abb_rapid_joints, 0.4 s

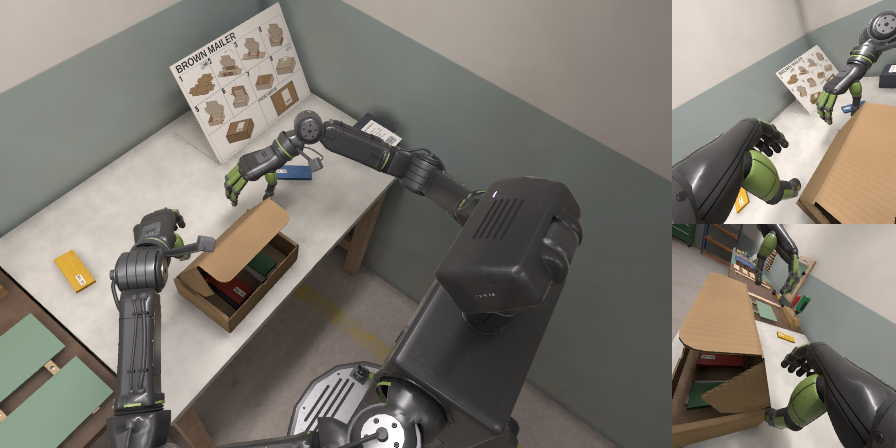R joints 49 35 -38 83 85 -64 -30, 563 -125 960, 3 30 -95, 54 80 27, 65, tips 15 7 124, 21 88 126, 4 87 125, -13 88 122, -27 88 110. L joints 71 43 -64 95 80 -53 17, 562 87 1048, 2 -34 -94, -80 55 -21, 49, tips 15 -15 124, 21 -79 125, 4 -79 125, -12 -79 122, -27 -81 109. Torso joints 450. Base. Camera 120 381 1883, 22 -52 -83, -82 -55 13
T_ROB_R: MoveAbsJ [48.7,34.9,-38.2,83.2,84.9,-64.1,-29.9], vmax, fine, tool0;
T_ROB_R: g_MoveTo 65.3;
T_ROB_R: Set_thumb [15.2,6.9,124.3];
T_ROB_R: Set_index [21.1,87.5,125.8];
T_ROB_R: Set_middle [4.3,87.0,125.4];
T_ROB_R: Set_ring [-12.8,87.9,121.7];
T_ROB_R: Set_little [-27.2,88.1,109.5];
T_ROB_L: MoveAbsJ [71.4,42.5,-63.7,95.3,79.7,-52.8,16.6], vmax, fine, tool0;
T_ROB_L: g_MoveTo 49.0;
T_ROB_L: Set_thumb [15.1,-14.8,124.2];
T_ROB_L: Set_index [21.1,-78.9,125.5];
T_ROB_L: Set_middle [4.1,-78.6,125.4];
T_ROB_L: Set_ring [-12.5,-79.3,121.5];
T_ROB_L: Set_little [-27.4,-81.2,109.3];
Set_torso [450.3];
Set_base [0.0,0.0,0.0];

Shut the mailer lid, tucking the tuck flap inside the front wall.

T_ROB_R: MoveAbsJ [58.9,25.2,-43.9,65.5,85.8,-73.8,-47.4], vmax, fine, tool0;
T_ROB_R: g_MoveTo 65.7;
T_ROB_R: Set_thumb [15.4,6.6,124.3];
T_ROB_R: Set_index [21.1,87.8,125.8];
T_ROB_R: Set_middle [4.4,87.3,125.4];
T_ROB_R: Set_ring [-12.8,88.1,121.7];
T_ROB_R: Set_little [-27.5,90.0,109.4];
T_ROB_L: MoveAbsJ [81.3,29.4,-68.0,94.4,69.3,-67.9,42.3], vmax, fine, tool0;
T_ROB_L: g_MoveTo 49.5;
T_ROB_L: Set_thumb [15.7,-14.2,124.2];
T_ROB_L: Set_index [20.4,-78.7,124.8];
T_ROB_L: Set_middle [4.1,-79.1,125.9];
T_ROB_L: Set_ring [-12.5,-79.1,121.5];
T_ROB_L: Set_little [-27.0,-81.7,108.7];
Set_base [-0.1,0.0,0.0];
